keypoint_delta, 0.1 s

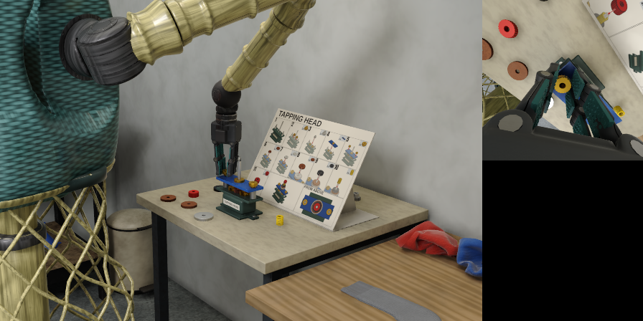R -41 587 1940, 0 100 0, 93 0 -37, 22. Base. Camera 708, 0 28 96, 100 -1 0

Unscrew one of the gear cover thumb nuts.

R500499500518501483480501516 B500500500
